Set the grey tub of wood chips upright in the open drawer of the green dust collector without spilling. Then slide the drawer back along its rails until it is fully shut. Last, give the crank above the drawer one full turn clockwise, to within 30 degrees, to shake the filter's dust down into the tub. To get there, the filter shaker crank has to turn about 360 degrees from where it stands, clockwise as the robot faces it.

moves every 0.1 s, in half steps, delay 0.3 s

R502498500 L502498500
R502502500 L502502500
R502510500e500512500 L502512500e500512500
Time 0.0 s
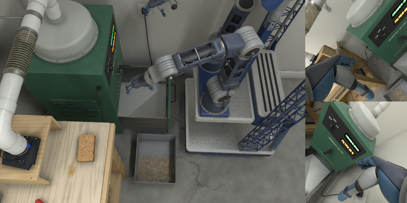C564 R504750497500600500400500504081t513490603i518589604m503590605r489590602e605693468 L489740381500600500600500496080t513510603i518411604m503411605r489410602e591692404

R502524500e500526500 L502524500e500526500
R502536500e500538500 L502534500e500538500
R502544500e500542500 L502544500e500542500
R502550500e498544500 L502550500e500544500
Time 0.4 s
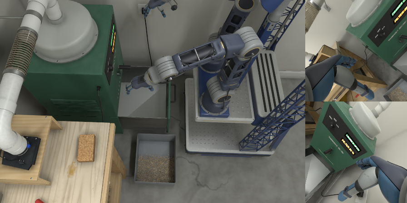C564 R504753497500600500400500504081t513490603i518589604m503590605r489590602e605696468 L489743381500600500600500496080t513510603i518411604m503411605r489410602e591695404

R502548501e498542500 L502548500e500544500
R502544501e500542500 L502542500e500542500
R502540500e500542500 L502540501e500542500
R502540500e500542500 L502540501e500542500
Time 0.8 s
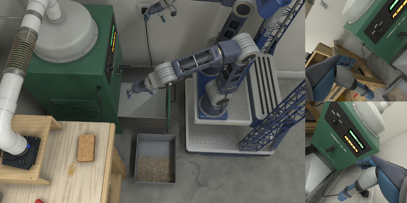C564 R504763497500600500400500504081t513490603i518589604m503590605r489590602e604705468 L489753381500600500600500496080t513510603i518411604m503411605r489410602e591704404

R502538500e500542500 L502538500e500542500
R502538500e500542500 L502538500e500542500
R500538500e500542500 L502538500e500542500
R500538500e500542500 L502540500e500542500
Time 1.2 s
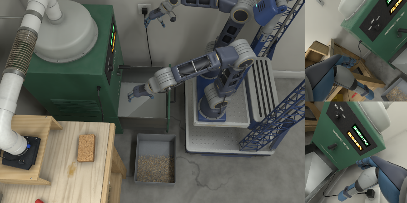C564 R505772497500600500400500504081t513490603i518589604m503590605r489590602e604714468 L489763381500600500600500496080t513510603i518411604m503411605r489410602e591713404

R502540500e500542500 L502540500e500542500
R502542500e500542500 L502540500e500542500
R502540501e500542500 L500540500e500542500
R502540501e500542500 L500540500e500542500
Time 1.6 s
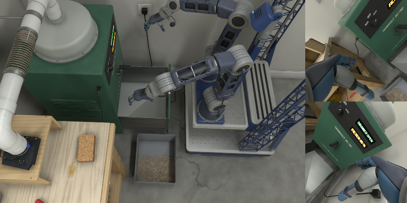C564 R504780497500600500400500504081t513490603i518589604m503590605r489590602e604721468 L489770381500600500600500496080t513510603i518411604m503411605r489410602e591720404

R502536500e502542500 L502536500e500542500
R502528500e502542500 L502526500e502542500
R502514500e502526500 L502514501e500526500
L502504501
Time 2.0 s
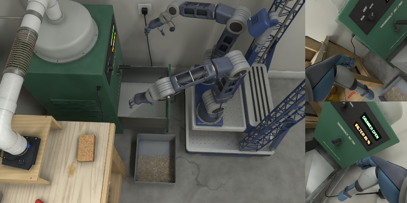C564 R505790497500600500400500504081t513490603i518589604m503590605r489590602e604732468 L489780381500600500600500496080t513510603i518411604m503411605r489410602e591731404

hold
hold
hold
hold
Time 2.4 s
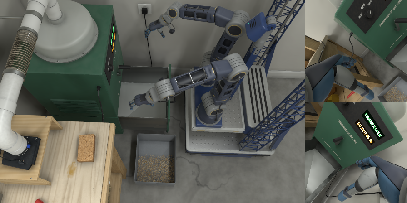C564 R505792497500600500400500504081t513490603i518589604m503590605r489590602e605735468 L489782381500600500600500496080t513510603i518411604m503411605r489410602e591734404

R501514477501492498500t500501500i500499500m500499500r500499500 L504518483498508499500t500499500i500501500m500501500r500501500
R501530452505484495500i500499500m500499500r500498500 L508538465495516495500m500501500r500503500
R503544432507478494500t500512503i500493502m500496501r500498500 L511554452492522494500t500488503i500507502m500504501
R503550423508476492500t500503501i500497501m500496500r500497500 L512560446492524494500t500497501i500503501m500504500r500503500
R501556416508472490500 L513566440492526492500m500503500
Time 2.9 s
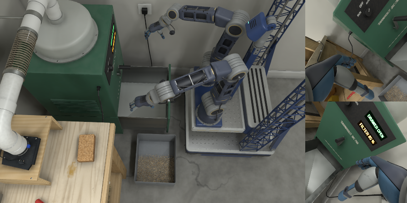C564 R505795492502600502400502498081t513491603i518588604m503589605r489589602e605735468 L489786378502600498600498490080t513509603i518412604m503411605r489411602e589734403

R500558412508472490500t500499499i500499499m500497499r500497500 L514568437490528492500t500501499i500501499m500503499r500503500
R502558409508472492500t500508501i500495501m500499500 L514572437490530492500t500492501i500505501m500501500
R504558411508470492500t500502500i500498500m500497500r500497500 L514572435490530492500t500498500i500502500m500503500r500503500
R504558411508470490500t500513501i500493501m500495500 L514570435489530490500t500487501i500507501m500505500
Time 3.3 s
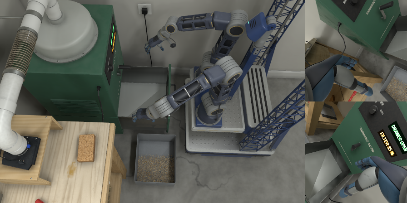C564 R505805478507599508402509481077t513495605i518584606m503585605r490586602e604735468 L492798367506600492596492474077t513505605i518416606m503415605r490414602e584734400

R502558411508470490500t500499499i500499499m500496500r500496500 L514570437489530490500t500501499i500501499m500504500r500503500
R502558409508472492500t500511500i500495500m500496500 L516570437490530492500t500489500i500505500m500503500
R503558409508472492500t500496499i500501499m500498500r500496500 L516570437490528492500t500504499i500499499r500504500
R504558411508470490500t500509500i500495500m500495500r500498500 L514572437490528492500t500491500i500505500m500505500
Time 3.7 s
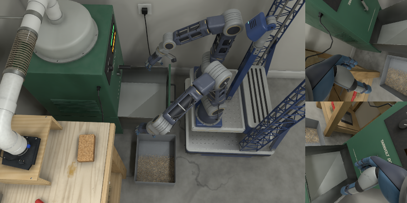C564 R505818459511598517409517462064t513503606i518578606m503581605r490583602e598734469 L495814353510598483588483455064t513497606i518422606m503419605r490417602e572736395

R502558411508470490500t500497499i500501500m500499500r500497500 L514572437490530492500t500504499i500499500m499500500r500504500
R502558409508470490500t500504500i500498500m500498500 L514572437490530492500t500496500i500503500m500502500r500502500
R503558409506472492500t500497500i500501500r500497500 L515572439489530490500t500503500i500499500r500503500
R504562413506472492500t500498500i500499500m500498500 L514576443489528490500t500495500i500504500m500503500
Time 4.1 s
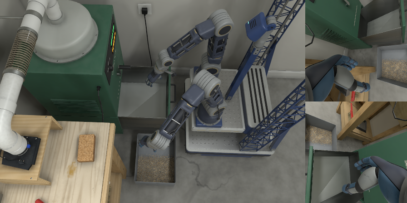C564 R506831440514596526421526445057t513507605i518576605m503577605r490579602e584734468 L498829339511596474575475439057t513493605i518424605m503423605r490421602e560740387

R503564415508470490500t500498500i500501500m499500500r500496500 L513578448490528492500t500501500i500502500m500504500r500503500
R502570419508470490500t501511499i500494500m500497500r500497500 L511582452490530492500t501488499i500507500
R503574425508472492500t500502500i500496500m500496500r500496500 L510584457490530492500t500500499i500502500m500503500r500504500
R503580432508472492500 L510588463490528492500t500489499i500507500m500504500r500503500
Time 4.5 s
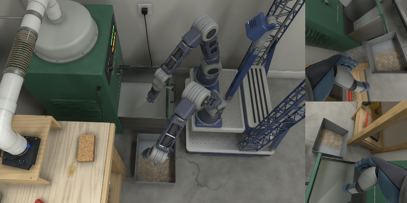C564 R506844421514593535437535431058t512505605i518576606m503575605r490576602e566738464 L501846326511593465558465426055t513493605i518426606m503424605r490424602e550747376

R502586438508470490500t500509499i500494500m500495500r500497500 L509588467490528492500t499503500i500499500m500501500r500504500
R502592448508470490500t500500499i500498500m500498500 L508590472490530492500t500503500i500500499m500502500
R502596456508472492500t501512498i500493499m500496499r500497500 L507592476490530492500t500504500i500500499m500503500r500503500
R503598467508472492500t500497500i500499500m500498500 L506594482490528492500i500502500
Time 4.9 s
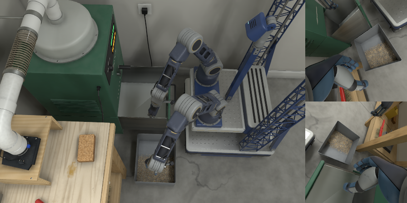C564 R507860405512589544455544422051t513508605i518572606m503572605r490572602e548747452 L502864317508590456539457419043t513486604i518432606m503429605r490428602e542757366

R502602473508470490500t500498500m500499500r500498500 L505596487489528490500i500500501m500501500r500502500e458562477
R502604483508470490500t499495501m500500501 L504596493489530490500i500501500m500501500e457564481
R502604489506472492500 L501596498490528492500i500501500e461566482
R501602496505478495500 L502594500493522496500e471566474
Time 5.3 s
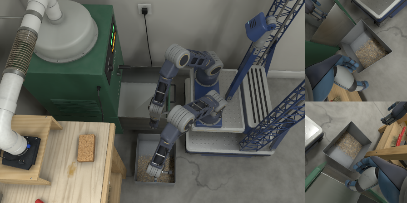C564 R507884396507585552479553418041t513514604i518567605m503568605r490569602e530767438 L504887311503585448515448416045t513489604i518432605m503431605r490431602e532772356

R501602498503486497500 L500594502495516497500e479568470
R502596500501492498500 L502588501e485566471
R500588500 L500580502498502500500e486566475
R500572500 L500564502e489556480
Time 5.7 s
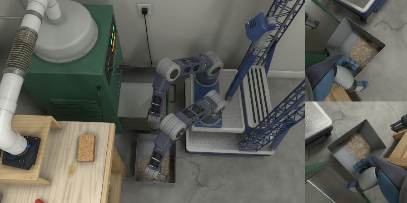C564 R507907395502582557496557418044t512511605i518567606m503568606r490568602e521785429 L504908311498582443498443418044t513489604i517433605m503432605r490432602e525786351

R502556500 L500550500e495546481
R500530500 L502528500e499526488
Le501508496
R500498502
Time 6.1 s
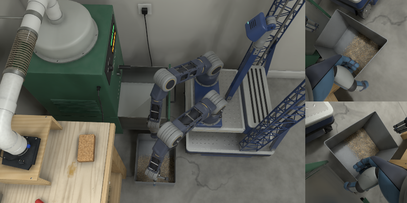C564 R507923395503582557497558418044t512511605i518567606m503568606r490568602e518798424 L504923311498582443497443418044t513489604i517433605m503432605r490432602e523798347

hold
hold
L500498500
hold
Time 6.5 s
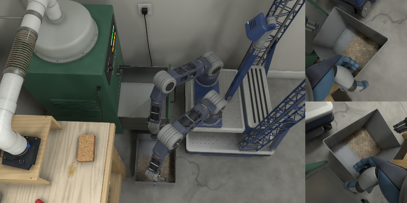C564 R507924395502582557497557418044t512511605i518567606m503568606r490568602e518799424 L504924311497582443497443418044t513489604i517433605m503432605r490432602e523799346

R500496500
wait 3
R502516500 L500516502
R502534501t500504500i500496500m500495500r500496500 L502534501t500496500i500504500m500505500r500504500
R502546501t500505499i500497499m500498499 L502546501t500495500i500503500m500502500
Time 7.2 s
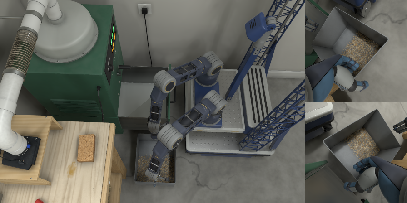C564 R507924395502582557497557418044t512511605i518567606m503568606r490568602e518799424 L504924311497582443497443418044t513489604i517433605m503432605r490432602e523799346

R502548501t500505500i500495500m500495500r500496500 L500546500i500504500m500504500r500504500
R500546500t500504500i500495500m500495500r500495500 L500546502t500496500i500505500m500505500r500505500
R500540500t500504500r500495500 L500540500t500496500i500505500r500505500
R500532500t500504500i500495500m500495500r500495500 L500532500t500496500i500505500m500505500r500505500
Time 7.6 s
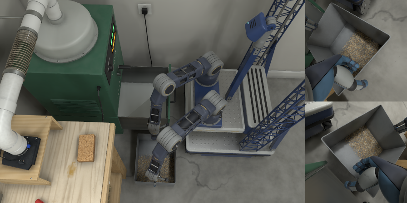C564 R508933395502582557497557418036t513515604i518564605m503565605r490565602e517806421 L504933311498582443497443418037t513485604i517436605m503435605r490436602e522807344

R502526500t500501500i500498500m500499500 L500524500t500496500
R502514500t501507499i500495499m500497499 L500512500t500499500i500501500m500501500
Rt500503500i500498500 Lt500493499i500504499m500502499
Rt501509498i500494499m500496499 Lt500498500i500502500m500501500
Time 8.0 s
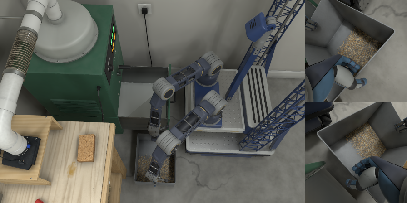C564 R507941395502582557497557418027t513519604i517558605m503559605r490559602e517813420 L504941311498582443497443418027t513481604i517442605m503441605r490441602e522814343

Rt500501500i500499500m500499500r500494500 Lt500492498i500505499m500503499r500506500
Rt500506499i500496499m500498500r500493500 Lt500497500i500503500m500504500r500505500
Rt499500501i500497501m500496501r500495500 Li500504500m500504500r500505500
Rt499501501r500495500 Lm500504500r500505500
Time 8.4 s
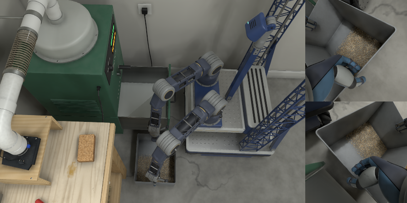C564 R508941395502582557497557418017t513526603i517554605m503556604r490557602e517814420 L504942311497582443497443418020t513477604i517445605m503443605r490443602e522815343

Rt499501501i500497500m500496500r500495500 Lt500498501i500503501m500504501r500505500
Rt500503501i500494500m500495500r500495500 Li500501500m500504500r500505500
Rt500504500i500494500m500495500r500495500 Lt500497500i500499500m500505500r500505500
Rt500505500i500500499m500495500r500495500 Lt500495500m500500499r500501500
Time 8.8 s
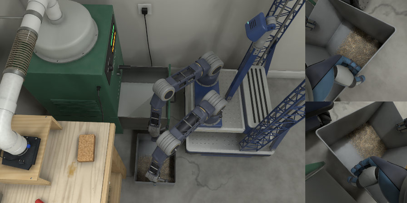C564 R508941395502582557497557418012t513527604i517551606m503552605r490550602e517814420 L504942311497582443497443418014t513474604i517448605m503448605r490450602e522815343

Rt500506500i500501499m500499500r500495500 Lm500499500
Rt500505498i500494498m500498499r500498499 Lt499496500
Rt501512495i500490498m500496498r500496498 Lt499495500
Rt502519492i499487496m500494497r500495498
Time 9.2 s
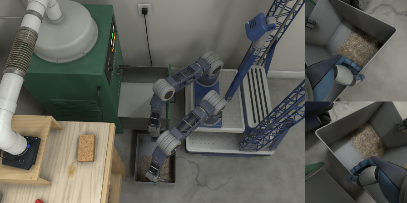C564 R508941395502582557497557418007t512529605i518549605m503549606r490546603e517814420 L504942311497582443497443418009t513470605i517447605m503449605r490451603e522814343

Lt501495498i500504499m500503499r500502499
Rr501495498 Lt502488495i500508498m500505498r500504499
R499496504 L500498500t502483492i500511496m500507497r500505498
R499490504 L500490500i500509497
R500480502 L500478498m500508497
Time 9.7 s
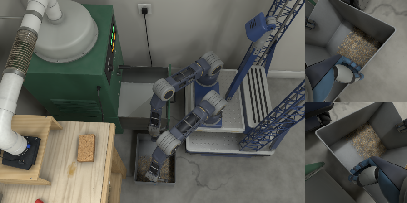C564 R508941395502582557497557418004t512531604i517546605m503548605r489546603e517814420 L504942311497582443497443418007t512467605i517447605m503448606r490450603e522814343

R502462500 L501460498t502486494
R502446501 L501446498
R500430500 L500430498
R500422502 L500420498
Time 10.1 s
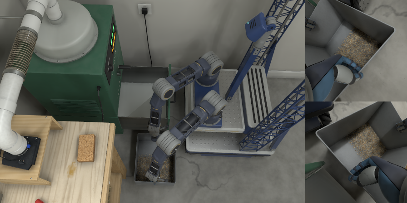C564 R507940395502583556497556418004t513531604i517546605m503548605r489546603e517812420 L504940311497583444497444417003t513465603i518450605m503448605r489451602e522813343

R499422502 L500420498
R500430502 L500428498e502440526
R500446502 L500444498e499456523
R500462502 L500460498
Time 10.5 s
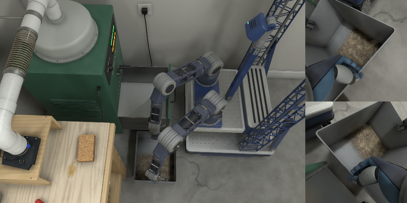C564 R508926395502583556497556417003t513531604i517546605m503548605r489546603e518800423 L504927311497583444497444417003t513465603i518450605m503448605r489451602e524801344

R502480501 L501478498
L500488498
R500498502
hold
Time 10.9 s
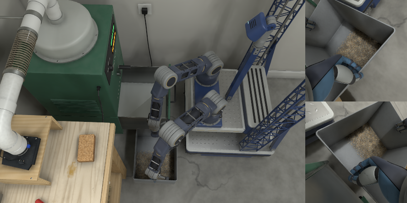C564 R507914395502583556497556417003t513531604i517546605m503548605r489546603e520790427 L504915311497583444497444417003t513465603i518450605m503448605r489451602e525790348

R500494502 L500494498t500486495m501508497
R499472502 L500470498
R498444500 L498442499
R496420501 L495418497
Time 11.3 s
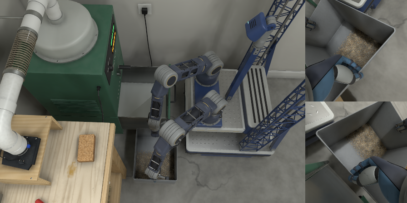C564 R508914395502583556497556418003t513531604i517546605m503548605r489546603e520790427 L504914311497583444497444417003t513465603i518450605m503448605r489451602e525790348

R496406501 L496404499
R496396501 L496394499
R497392503 L496390499
R496392501t501517493i500489495e526442543 L496388499e522436548
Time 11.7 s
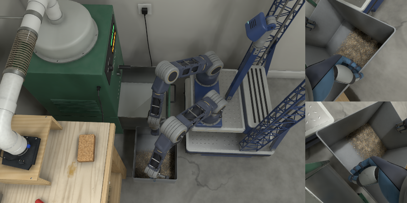C564 R507904395502583556497556417003t513531604i517546605m503548605r489546603e521782431 L504904311497583444497444417004t513466604i518450605m503448605r489451602e528783351

R497392503e528448541 L496388499
R497392503e531450538 L496388499
R496390501e534452533 L498388499
R497392503e535456529 L496390501
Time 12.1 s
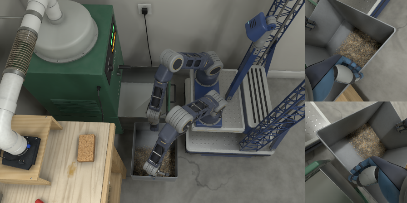C564 R506881395502583556497556417003t513531604i517546605m503548605r489546603e526769440 L503882311497583444497444417004t513466604i518450605m503448605r489451602e533768359

R494396510e535460529 L493394506
R488408521e530466532 L488404519
R482422537 L481420533
R476444555 L475440551
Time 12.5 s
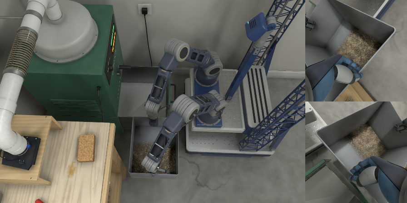C564 R505856395502583556497556417003t513531604i518546605m503548605r489546603e536756450 L502857312497583444497444417004t513466604i518450605m503448605r489451602e541755369

R469462571 L468458567
R465480586 L464476582
R461492595 L460490593
R458500602t501516494i498488496r501494497 L459500598
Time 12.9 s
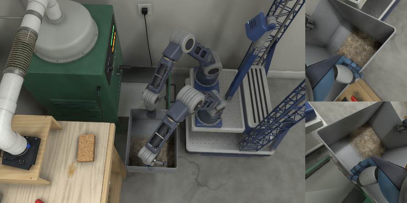C564 R501841404502583556497556417003t513531604i518546605m503548605r489546603e540750459 L497842320497583444497444417004t513466604i518450605m503448605r489451602e544750377

R460504604 L460502600
R467510604 L466506602
R475514606 L475512602
R486520606 L487520604
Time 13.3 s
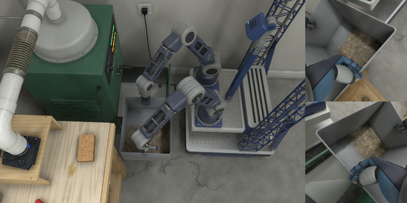C564 R492840424502583556497556417003t513531604i517546605m503548605r489546603e542749469 L489841340497583444497444417004t513466604i518450605m503448605r489451602e544748386

R496524606 L497524601
R502522606 L502522604
R504516608 L504516606
R507510609502502501500 L506508605
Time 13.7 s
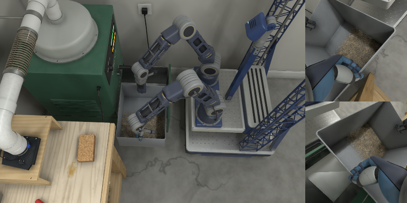C564 R487844446502583556498556417003t512531604i516546606m503548605r490545602e543748478 L484844362497583444497444418004t513466604i518450605m503448606r489451602e544746394

R507504609t501516494i501488495m501496499r501496498 L506504605
R505500610 L506500607e507498548
R505500610 L506500605
R506502605 L505502601
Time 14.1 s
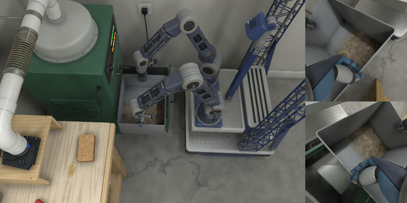C564 R488847468502583556497556417003t512531604i516546606m503548605r490545602e548747487 L485847384497582444497443418004t513466604i518450605m503448606r489451602e545745402

R504506598 L503506594t501486494i499508497m500509496r501506498
R502518580 L502520578
R500534562e486520536 L501534557
R496554538 L500554535
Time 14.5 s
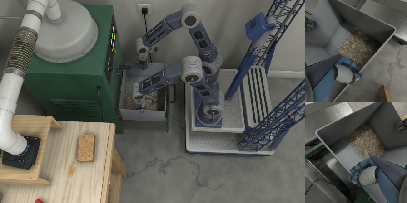C564 R489848490502583556497556417003t513531604i519546606m504548605r490545602e551747495 L485848407497582444497443418004t513466604i518450605m503448606r489451602e546745411

R494572520 L496572517
R496588507 L495590503
R497598503 L498600499
R498604500i497487494r500497499 L499604496
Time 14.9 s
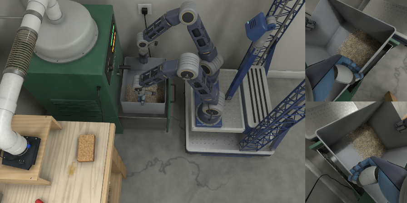C564 R489855501502583556497556417003t513531604i519546606m504548605r490545602e548750501 L485855417497582444496443418003t513465604i518450605m503448605r489451602e542747414

R500606500 L501606496
R500608500 L501608498
R500606500 L501608498
R500600500 L501600496498500500500e442574516
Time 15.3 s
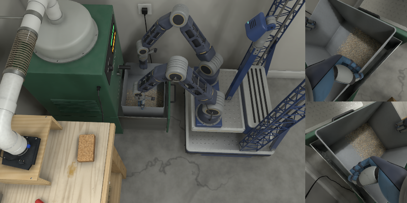C564 R488875502502583556497556417003t513531604i518546606m504548605r490545602e537760505 L484875418497583444497444418004t513466604i518450605m503448605r489451602e529757416

R500590500 L501590498
R500576500 L501576498
R500562500 L501564498
R500546500 L501546498
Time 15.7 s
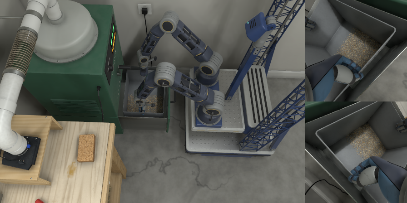C564 R488900502502583556497556417003t512531604i515546605m504548606r490545602e522777506 L484900418497583444496444418003t513465604i518450605m503448605r489451602e514775418

R500532500 L501532496
R498520500 L501520496
R498510500t502512496i501490496m500497499r500498499 L501512496t501490496i499505498m501507497r501504498
R500504500t501504499i501497499m500499500r500499500 Lt500497499i500502499m500502499r500501499
